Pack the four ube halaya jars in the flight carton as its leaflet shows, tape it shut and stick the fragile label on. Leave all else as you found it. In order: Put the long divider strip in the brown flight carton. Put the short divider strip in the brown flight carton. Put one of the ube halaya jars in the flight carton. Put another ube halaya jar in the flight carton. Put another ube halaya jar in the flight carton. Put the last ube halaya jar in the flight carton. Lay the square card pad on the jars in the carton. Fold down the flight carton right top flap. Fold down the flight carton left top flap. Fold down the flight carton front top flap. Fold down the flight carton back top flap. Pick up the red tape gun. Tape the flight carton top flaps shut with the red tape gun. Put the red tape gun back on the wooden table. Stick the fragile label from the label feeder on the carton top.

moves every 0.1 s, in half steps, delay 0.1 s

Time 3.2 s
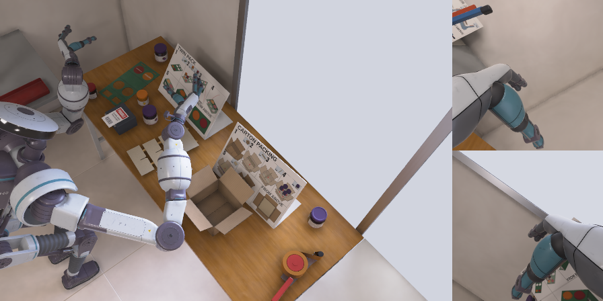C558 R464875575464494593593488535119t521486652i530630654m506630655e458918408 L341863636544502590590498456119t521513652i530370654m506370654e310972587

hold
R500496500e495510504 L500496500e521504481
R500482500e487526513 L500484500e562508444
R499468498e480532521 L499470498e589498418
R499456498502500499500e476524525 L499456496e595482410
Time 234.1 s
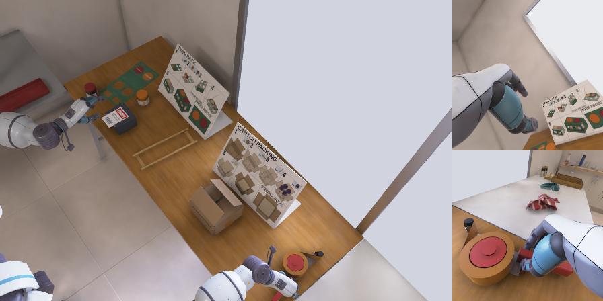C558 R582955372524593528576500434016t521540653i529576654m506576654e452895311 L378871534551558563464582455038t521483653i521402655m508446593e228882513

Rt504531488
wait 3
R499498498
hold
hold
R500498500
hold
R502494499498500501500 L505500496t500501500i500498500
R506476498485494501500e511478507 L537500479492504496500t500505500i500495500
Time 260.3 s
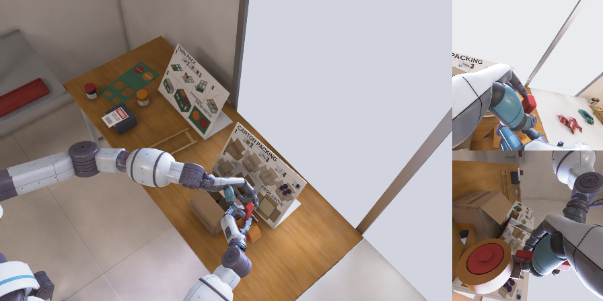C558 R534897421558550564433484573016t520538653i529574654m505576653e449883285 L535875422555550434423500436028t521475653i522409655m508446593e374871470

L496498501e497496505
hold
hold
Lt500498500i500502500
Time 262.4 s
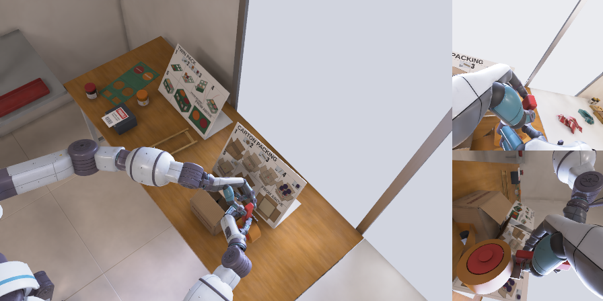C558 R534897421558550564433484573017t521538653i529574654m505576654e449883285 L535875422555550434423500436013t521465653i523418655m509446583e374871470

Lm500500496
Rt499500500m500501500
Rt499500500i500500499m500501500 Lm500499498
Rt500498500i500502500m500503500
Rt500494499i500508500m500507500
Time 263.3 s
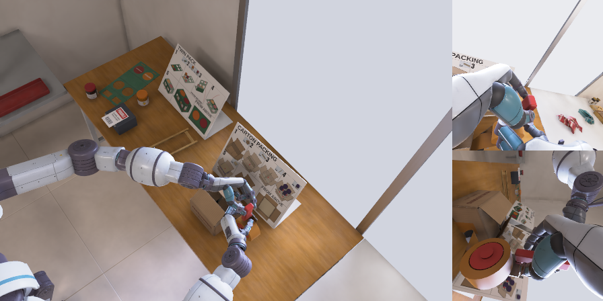C558 R534896421558550564433484573036t521530653i529586654m506586655e449883285 L535876422555550434423500436013t520465653i523418655m509445579e374871470

Rt500501500
hold
Lt506469489m500499500
hold
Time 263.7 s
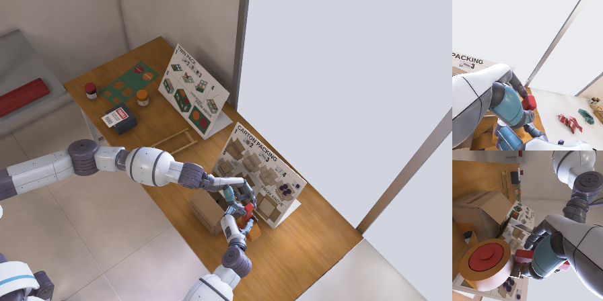C558 R534896421558550564433484573035t521530653i529586654m506586655e449883285 L535875422555550434423500436013t520465653i523418655m509445579e374871470

hold
hold
hold
R498500501
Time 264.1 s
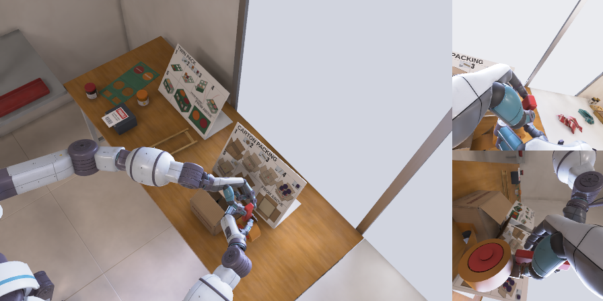C558 R534896421558550564433484573035t521531653i529586654m506586655e449883285 L535875422555550434423500436014t521465653i523418654m509444579e374871470

hold
hold
hold
R501502504503506491500e494502489
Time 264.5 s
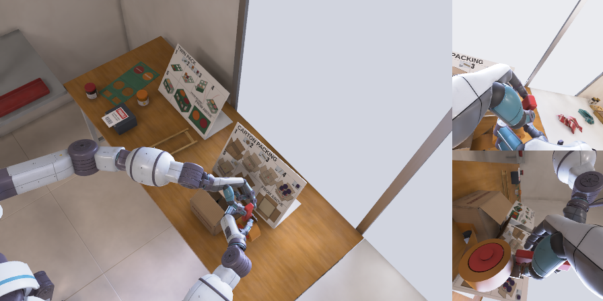C558 R534897421558550564433484573035t521531653i529586654m506586655e449883285 L535875422555550434423500436014t521465653i523418655m509444579e374871470

R502506508508512480500
R501508510508514474500
R502508508508514474500
R502504506
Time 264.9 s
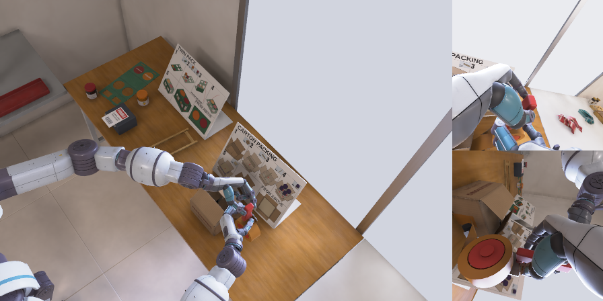C558 R535897423569539561437490577035t521531653i529586654m506586655e447886282 L535875422555550434423500436014t521465653i523418655m509444579e374871470

R499502503503502495500e498500494
R500498500501500497500
hold
hold
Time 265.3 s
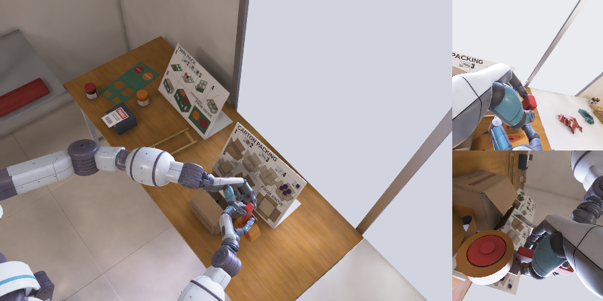C558 R535898423572534560439492579035t521531653i529586654m506586655e447886281 L535876422555550434423500436014t521465653i523418655m509444579e374871470

Rt500501500m500498500
Rt500505500i501496500m500494500
Lt506469489
Rt500504500i500496500m500494499
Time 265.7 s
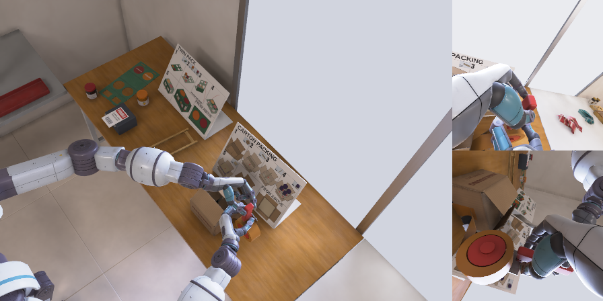C558 R535898423572534560439492579027t521534653i530583654m506581655e447886281 L535875422555550434423500436014t521465653i523418654m509444579e374871470

Rt500504500i500496500m500494499
Ri500496500m500495500
Rt500504500i500496500m500496500
Rt500499500i500496500m500501500
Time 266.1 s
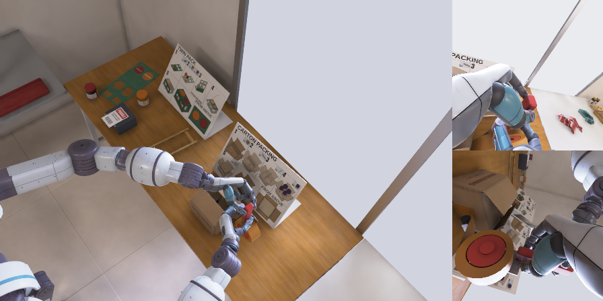C558 R535898423572534560439492579021t521537653i530578654m506577655e447886281 L535875422555550434423500436014t521465653i523418654m509444579e374871470

Ri500496501
Ri500496500
Rt501508498i500498499m500497499
Rt502521494i500491496m500493498
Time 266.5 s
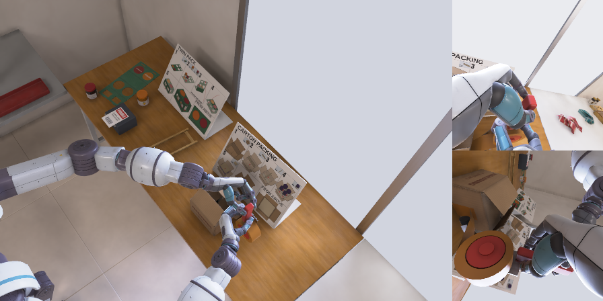C558 R535898423572534560439492579020t521536653i530575655m506577654e447886281 L535875422555550434423500436014t521465653i523418654m509444579e374871470

Rt503533489i499484493m500489496
Rt503533488i499480492m500489496
Rm501489495
Ri500480492m501488495
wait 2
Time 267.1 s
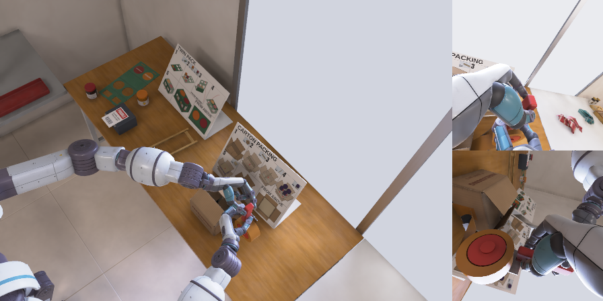C558 R535898423572534560439491579016t521540653i530575654m506576654e447886281 L535875422555550434423500436014t521465653i523418654m509444579e374871470

Lt503484496i502517496
Lt499500500i500501500
Lt500501500i500499500
hold
Lt501500500i500500499
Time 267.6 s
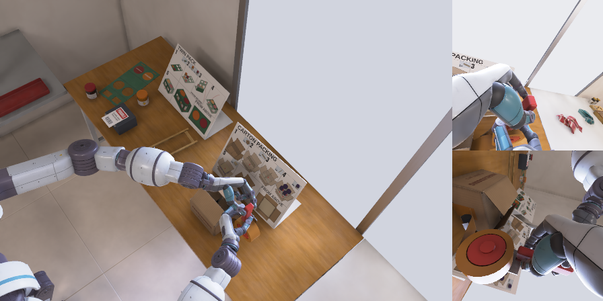C558 R535898423572534560439491579016t522540653i530575654m506576654e447886281 L535875422555550434423500436017t520467653i523415655m509444579e374871470

Lt501500500i500500499
Lt501505500i500496500m500500501
Lt501510500i499491500m500501506
Lt501511500i499490500m500502509
Lt500506500i499495500m500502509
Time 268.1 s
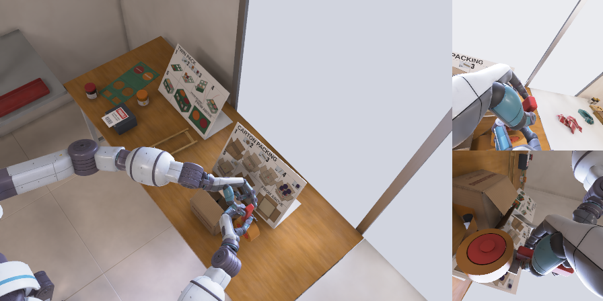C558 R535898423572534560439491579016t523539653i530576654m506575654e447886281 L535875422555550434423500436029t522476653i522408654m509445584e374871470

Lm500500507
Lm500499505
hold
Lm500500502
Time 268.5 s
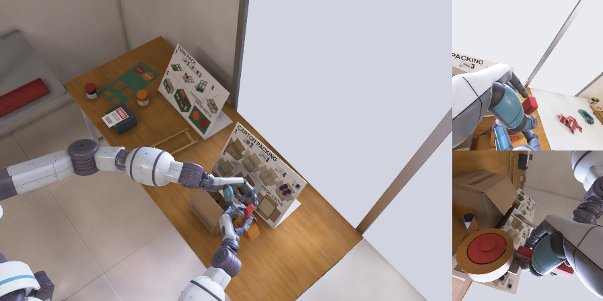C558 R535898423572534560439491579016t523539653i530576654m506575654e447886281 L535875422555550434423500436031t522478653i522406654m509446591e374871470

hold
Lm500500501
hold
L492490509t500504500i500496500
L478474524
L468462536t500504500i500496500
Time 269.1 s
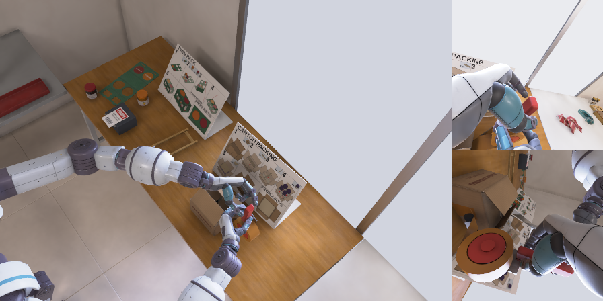C558 R536898423572534560439491579016t523539653i530576654m506575654e447886281 L533873424556550434423500436035t521480653i522404654m509446593e373870473

L463462542
L459482547t500503500i500498500e463496548
Rt501531488 L452512558t500506500i500495500e451512556
L446538566t500509500i500491500e441528559
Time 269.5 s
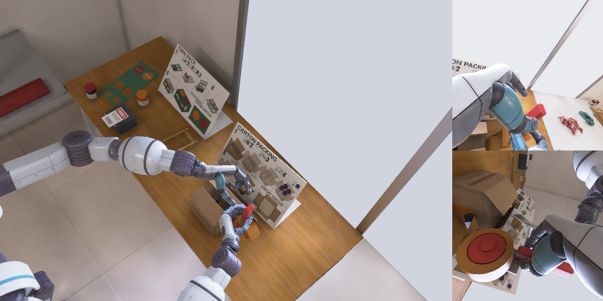C558 R535898423572534560439491579016t523539653i530575654m506575654e447886281 L525869434556550434424500435040t522484653i522401654m509445593e365870483

L441550572t500511500i500489500e436540557
L441550570t500511500i500489500e435536553
L443556565e436536548
L447560557501496502500t500499500i500501500e442534540
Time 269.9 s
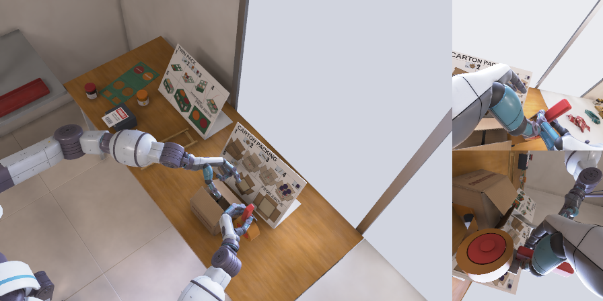C558 R535898423572534560439491579016t523539653i530575654m506575654e447886281 L513880449556550434424500435059t522496653i522388655m509445593e352878494

L452568552505486509500t499500500i500501500e450534529
L457570543511476513500t500503500i500497500e463530516
L464576537513472515500t500505500e473532509
L466580532514470517500i500496500e482532502
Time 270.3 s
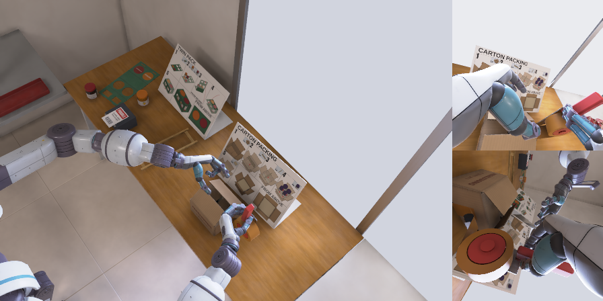C558 R535898423572534560439491579016t523539653i530575654m506575654e447886281 L504895459561558446434499425062t521498653i521386655m509445593e343885499

Rt500531488 L468584531514470517500e486532496
L476564523513476513500e494522494
L487532511
L497508503
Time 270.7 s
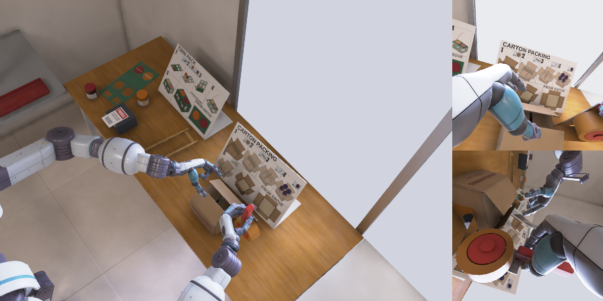C558 R535898423572534560439491579016t522539653i530575654m506575654e447886281 L499909465563566460447500415064t521499653i521384655m509445593e341890498

hold
hold
L499532496497502499500t500496500i500504500
L498566492497506497500t500493500i500507500
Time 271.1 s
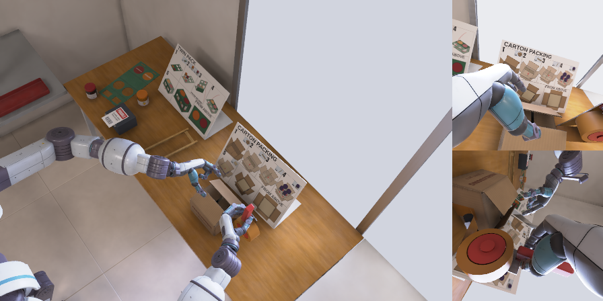C558 R535898423572534560439491579016t522539653i530575654m506575654e447886281 L500910465563566460446500416063t521499653i521385655m509445593e341891498

L495578497496510493500t500490500i500510500e478542497
L494562506494512489500t500489500i500511500
L490552514492514488500t500489500i500511500
L486548515491518484500t500496500i500505500
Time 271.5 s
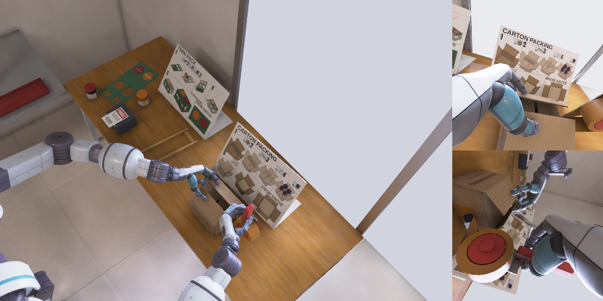C558 R535898423572534560439491579016t522539653i530575654m506575654e447886281 L498925465563560451438500421043t522486653i522400655m509446593e335899498

L487544519491520480500t499497500i500503500m500500499
L485542520491518480500t499494500i500506500m500500498
L489528516494510487500t498492500i500508500m500500496
Lt497491499i500509499
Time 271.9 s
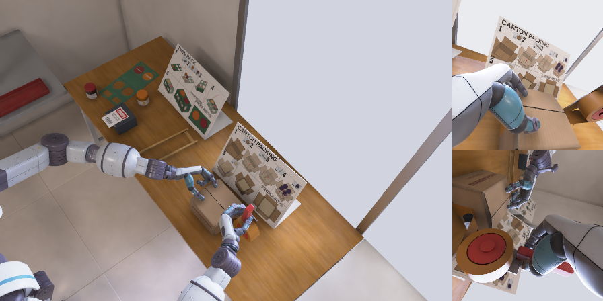C558 R535898423572534560439491579016t522539653i530575654m506575654e447886281 L496930468564549441431504428036t526481654i523405655m509445590e329903499

L499508503t496490499i500509499m500500497
Rt499531488 L501506502500500500500t496489499i500509499m500500497
L501506502t496489499i500508499m500500497
Lt497491499i500506499m500500496
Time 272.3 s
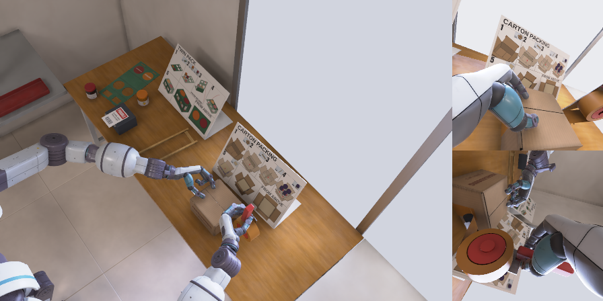C558 R535898423572534560439491579016t522539653i530575654m506575654e447886281 L496930468564549441431504428023t525473653i523413654m509445587e329904499

R499500503 Lt497497499i500501500m500500496
R490500508498498501500 Lt496502500i499497500m500500496
R482502514 Lt496505501i499495501m500500497
R477504520496498501500 Lt496506501i499493501m500500499
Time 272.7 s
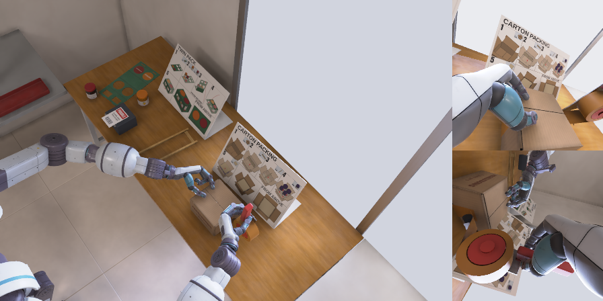C558 R533898425572535560438492578016t522539653i530575654m506575654e447886281 L496930468564549441431504428020t525470652i523414654m509445582e329904499

R477506520496496501500 Lt496507501i499493501m500500501
R479504519 Lt496507500m500500503
R481504519498498501500 Li499496500m500500504
R485502513498498501500 Lt496506500i499496500m500500505
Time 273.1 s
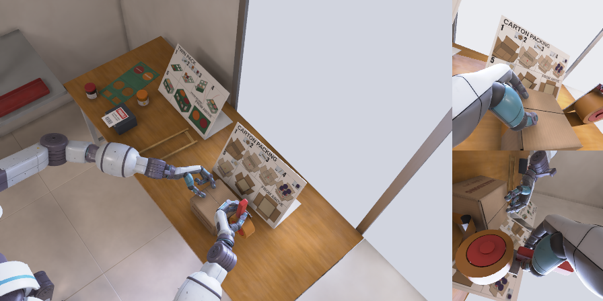C558 R529900429570537561437493577016t521539653i530575654m506576654e448886283 L496930468564549441431504428025t525473653i523409654m509445584e329904499

Lm500500504
Lt496505501m500500503
Lm500500502
R500500500501500504500 Lm500500502
R499500503512500511500 Li499497500m500500502
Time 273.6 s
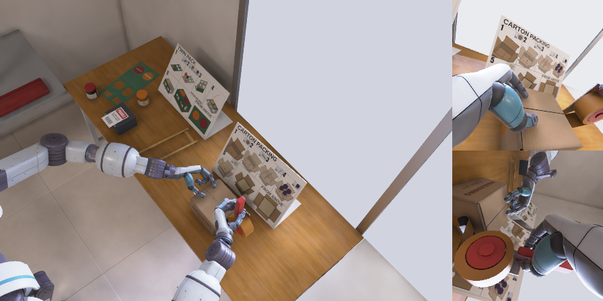C558 R528900429570537561436493577016t520539653i530575654m506577654e448886283 L496930468564549441431504428027t525474653i522408654m509446589e329904499

R497502505523500520500e489536506
R496504506529500524500
R497502505529500524500t505530489i499482493m500485494 Lm500500501
R497504505529500524500
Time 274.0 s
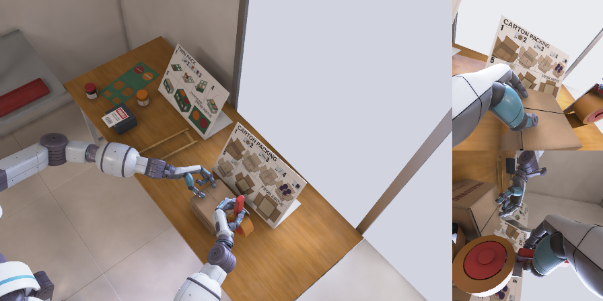C558 R527900430565536567439473574016t515540652i530573653m506580655e445895284 L496930468564549441431504428028t525475653i522407654m509446590e329903499

R496504506531500525500t510531489i499484494m500482493
R496504508531500525500
R496504508531500524500t515532489i499488495m500481492
R497500505522500516500t518532489m500480491
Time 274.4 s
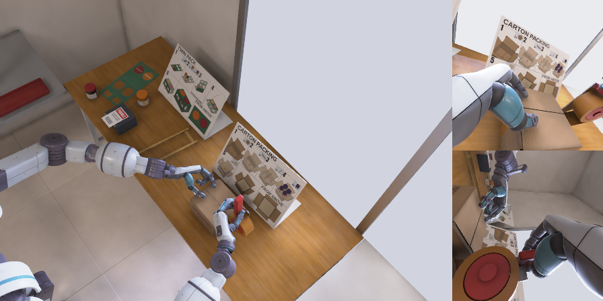C558 R527901431559533574446448566016t509539652i530569653m507581657e439909289 L496930468564549441431504428028t525475653i522407654m509446591e329903499

Rt521533489m500479490
hold
Rt524533489i500491496
R497498505502500499500
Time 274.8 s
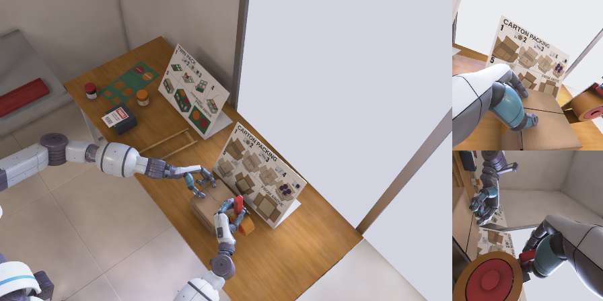C558 R527901431558531576448443563016t508539651i529568652m507581657e438911290 L496930468564549441431504428028t525475653i522407654m509446591e329903499

R499496503491500492500t526534488
R500494500480500483500
R501492497474500479500t526534488
R499494498474498477500
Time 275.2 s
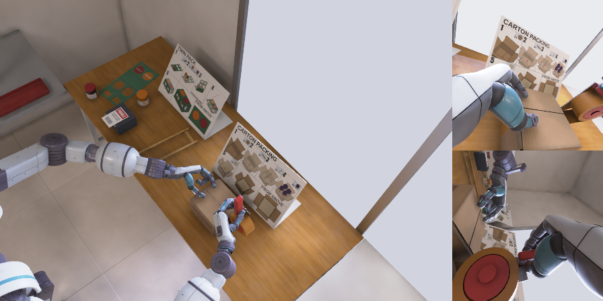C558 R527901431562534571442458570016t513538652i530570653m507580656e442903287 L496930468564549441431504428028t525475653i522407654m509446591e329903499

R501494497474498477500e525434481
R501494497472500478500
R503492495472500478500t519535486i499486494m500483491
R503492495472500480500
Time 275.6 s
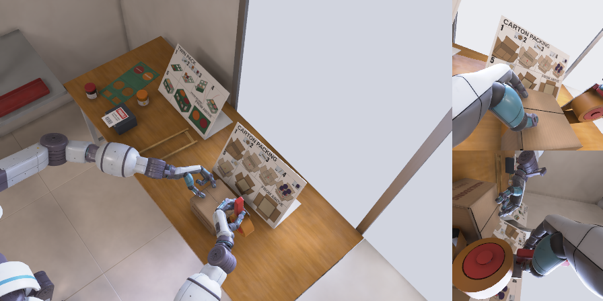C558 R528900430568536564437485576016t521538653i530573653m506576655e447889283 L496930468564549441431504428028t525475653i522407654m509446591e329903499

R505494490477500482500
R504494486483500487500t511534487i499483494m500487494
R495498491497500499500
R487500500512500511500t506533488i499481493m501490495
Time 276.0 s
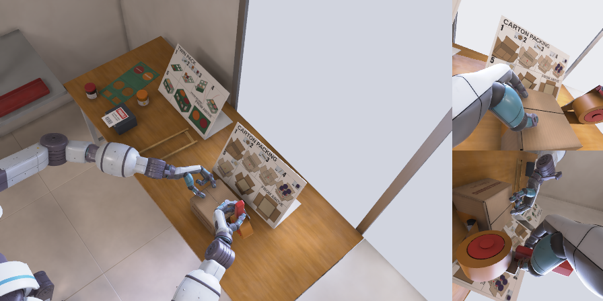C558 R528899427571537560436499577015t528539653i531575654m505573653e448883281 L496930468564549441431504428028t525475653i522407654m509446591e329904499

R487502504513500513500
Rt505532487i498480492
hold
hold
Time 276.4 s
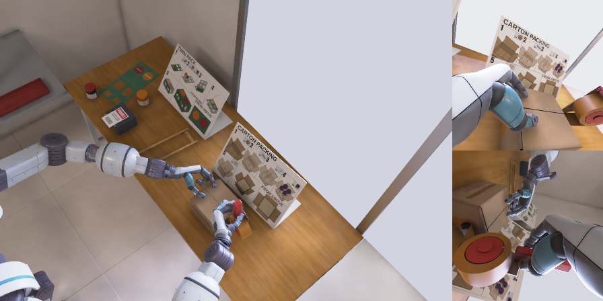C558 R527900428570538561436494577016t526539653i529575654m506575654e447885281 L496930468564549441431504428028t525475653i522407654m509446591e329904499

R497500505512500511500
R496502506523500518500t505532488i500481493
R497506505526500523500
R499504504529500524500i500483493m500486493e482554510
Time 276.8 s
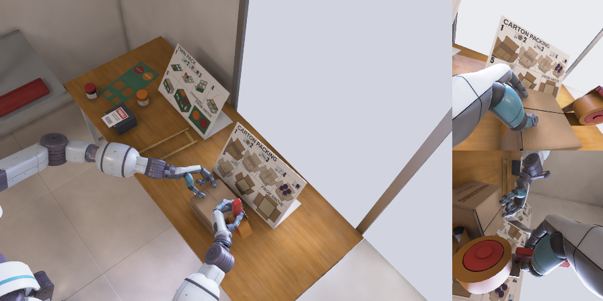C558 R526900429567537565438480575017t522538653i530574654m506577654e445891282 L496930468564549441431504428028t525475653i522407654m509446591e329904499

R497502505529500524500
R496502506529500524500
R496502506529500524500t513534487i499485494m500482492
R496504506529500524500
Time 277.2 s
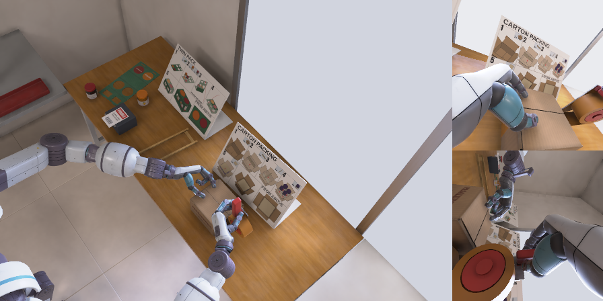C558 R526901429561534571443457570018t516537653i530571653m506580655e441902284 L496930468564549441431504428028t525475653i522407654m509446591e329904499

R496504508531500524500t518535487i499488495
R496504508529500524500
R496502506520500517500t523537487i500491497
R496498506513500508500
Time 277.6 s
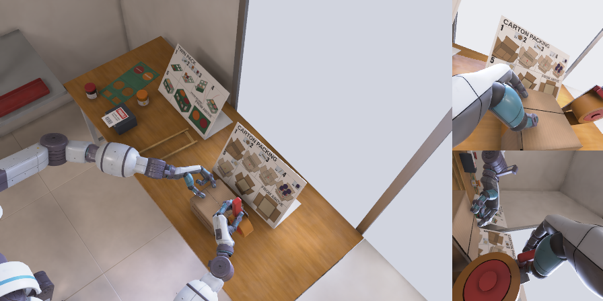C558 R525902430557531576449440562018t510536652i529569652m507582656e437912288 L496930468564549441431504428028t525475653i522407654m509446591e329903499

Rt527537487i500492497m500480491
hold
R497496505506500504500
R496486506t527537486m499478489
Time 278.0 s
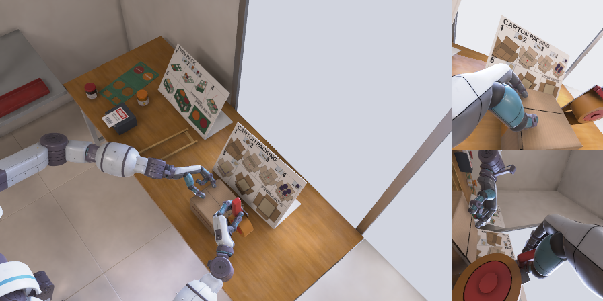C558 R525902430557530576449440562019t511536652i530568653m508582656e437913289 L496930468564549441431504428028t525475653i522407654m509446591e329903499

R494474508505500503500
R494466508503500501500
R494468506
R494468506503498503500
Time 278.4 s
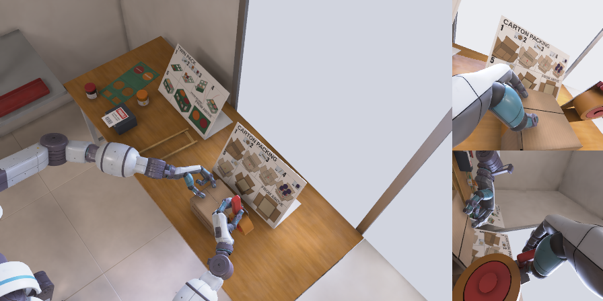C558 R525896430558531576449442563019t511536652i530569653m508582656e439909288 L496930468564549441431504428028t525475653i522407654m509446591e329903499

R492468509503498503500
R494466508
R494470506503500503500
R496480506
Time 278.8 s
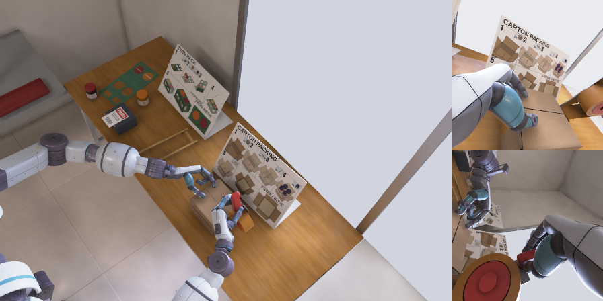C558 R524890431558531575448443564019t511536652i530569653m508582656e441905287 L496930468564549441431504428028t525475653i522407654m509446591e329903499

R496490506
hold
hold
R487496517494498494500e510480499
R478496528482498485500e523448493
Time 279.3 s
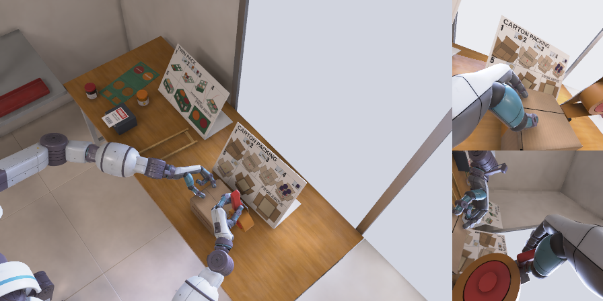C558 R523890432559532574446447566019t512536652i530569653m508582656e442902286 L496930468564549441431504428028t525475653i522407654m509446591e329904499

R471492533477500480500t526538486i499493497m499477489
R471496533477500480500
R471496533474498479500
R473496532474498479500
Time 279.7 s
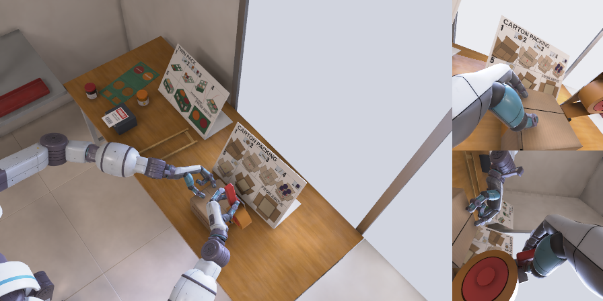C558 R519889437564535568440468573019t514536653i529570653m507581656e448887284 L496930468564549441431504428029t525475653i522406654m509446591e329903499

R473494532475500481500e526426508
R471496533475500481500e523432513
R472498530477498482500i499489496m500479490e519446519
R472502530480498483500
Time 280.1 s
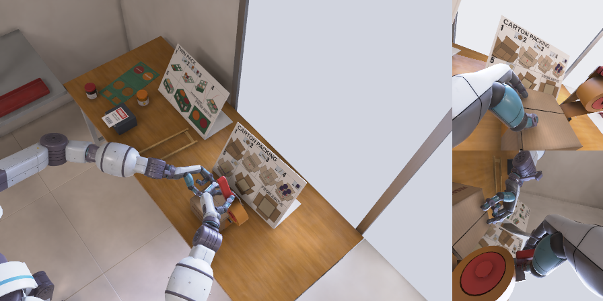C558 R515889443571537560437495577019t518537653i529572653m507580655e453872287 L496930468564549441431504428029t525475653i522406654m509446591e329903499

R472504530480500485500
R471508533480500485500
R471510535482500485500
R473510534483500487500
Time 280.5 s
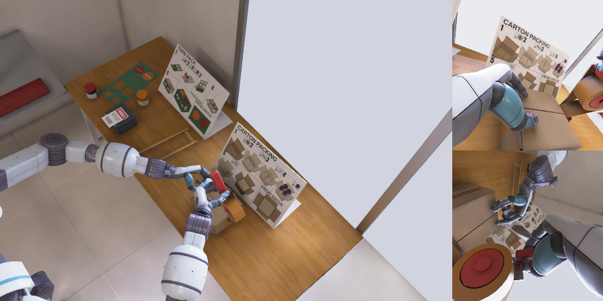C558 R510891448575537554437516576018t520537653i529572654m507579655e456869293 L496930468564549441431504428029t525475653i522406654m509446591e329903499

R473510532483500487500
R473506532486500488500
R473502532488500489500
R474502530491500492500
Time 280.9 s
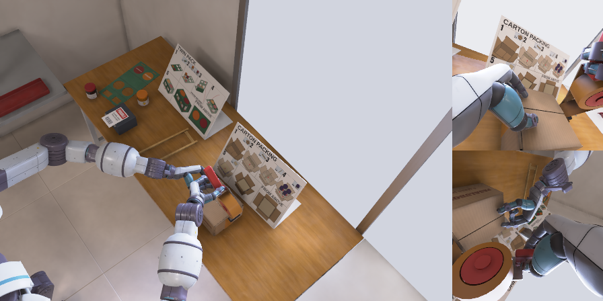C558 R505893454580535549440534573018t521537653i529573654m507578655e458868301 L496930468564549441431504428029t525475653i522406654m509446591e329903499

R476502529494500496500
R478506528497500499500e504500526
R475506531500498500500e504500524
R473504532 Lt496504500
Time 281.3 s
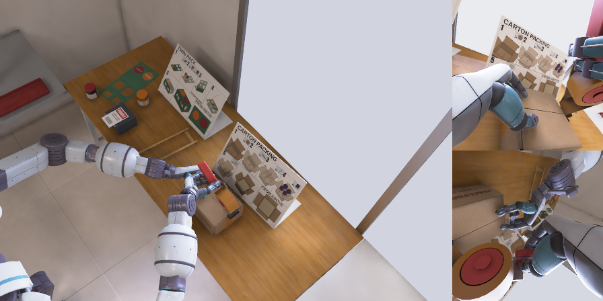C558 R501893459582534547442541570019t520537653i529573654m507579655e459868307 L496930468564549441431504428029t525475653i522406654m509446591e329903499

R482506521501500502500
R494508508
hold
hold
